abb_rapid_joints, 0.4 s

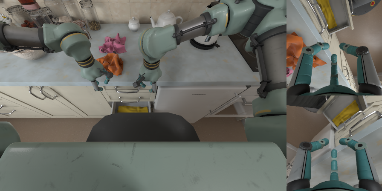R joints 104 18 -107 118 119 -87 103, 396 -29 953, 4 1 -100, 93 36 4, 32, tips 0 -25 146, 21 12 147, -21 12 147. L joints 106 48 -112 127 -116 90 -122, 404 212 955, 4 0 -100, -99 -12 -4, 33, tips 0 24 147, 21 -12 147, -21 -12 147. Torso joints 369. Base. Head 0 60. Camera 91 2 1386, 50 0 -87, 0 -100 0
T_ROB_R: MoveAbsJ [103.8,17.6,-106.9,118.1,118.6,-86.5,102.5], vmax, fine, tool0;
T_ROB_R: g_MoveTo 32.4;
T_ROB_R: Set_thumb [0.0,-24.6,146.2];
T_ROB_R: Set_index [21.1,11.9,146.6];
T_ROB_R: Set_middle [-20.6,11.8,146.6];
T_ROB_L: MoveAbsJ [106.5,47.5,-111.5,126.8,-115.6,89.9,-122.2], vmax, fine, tool0;
T_ROB_L: g_MoveTo 32.7;
T_ROB_L: Set_thumb [0.0,24.4,146.6];
T_ROB_L: Set_index [20.9,-11.9,146.8];
T_ROB_L: Set_middle [-21.1,-12.4,146.8];
Set_torso [368.6];
Set_base [0.0,0.0,0.0];
Set_head [-0.1,59.9];

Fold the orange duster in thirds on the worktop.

T_ROB_R: MoveAbsJ [107.8,19.5,-102.5,108.8,132.2,-94.0,81.8], vmax, fine, tool0;
T_ROB_R: g_MoveTo 32.7;
T_ROB_R: Set_thumb [0.0,-24.7,146.2];
T_ROB_R: Set_index [21.2,11.9,146.5];
T_ROB_R: Set_middle [-21.3,12.3,146.4];
T_ROB_L: MoveAbsJ [112.2,41.4,-108.8,110.7,-105.4,96.9,-131.9], vmax, fine, tool0;
T_ROB_L: Set_thumb [0.0,24.0,146.6];
T_ROB_L: Set_index [20.7,-11.9,146.8];
T_ROB_L: Set_middle [-21.2,-12.5,146.8];
